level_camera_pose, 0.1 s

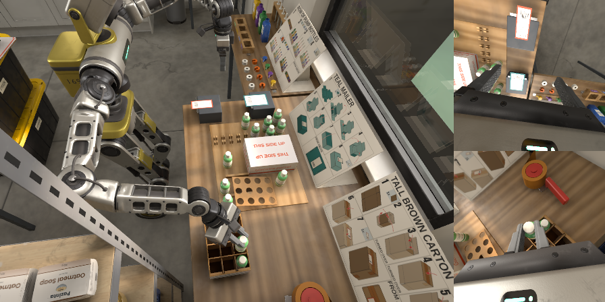R 74 767 186, 61 75 -27, -41 0 -91, 21. L 2 654 893, 0 100 0, -8 0 100, 110. Base. Camera 948, 3 84 55, 100 -4 0
R518692296561575473459500409021 L500664473500600500492500600110 B500500500

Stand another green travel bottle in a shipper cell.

R518695297561574472459499409015
